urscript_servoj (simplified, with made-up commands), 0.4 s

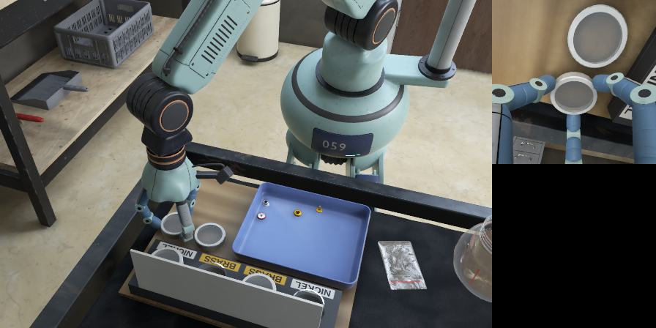R joints 34 31 91 10 48 -18, 438 -299 27, 0 0 -100, 93 -36 0, 49, tips 0 -31 146, 27 16 146, -30 17 146. Torso joints 105. Base. Camera 982 -84 668, -74 -12 -66, -16 99 0
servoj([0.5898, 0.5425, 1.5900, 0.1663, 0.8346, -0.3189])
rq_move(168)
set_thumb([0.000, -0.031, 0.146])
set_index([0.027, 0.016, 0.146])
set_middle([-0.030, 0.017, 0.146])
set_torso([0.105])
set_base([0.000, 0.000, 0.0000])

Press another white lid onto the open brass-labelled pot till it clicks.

servoj([0.5585, 0.4871, 1.5251, 0.1441, 0.9480, -0.3348])
rq_move(194)
set_thumb([0.000, -0.021, 0.142])
set_index([0.012, 0.006, 0.140])
set_middle([-0.014, 0.009, 0.141])
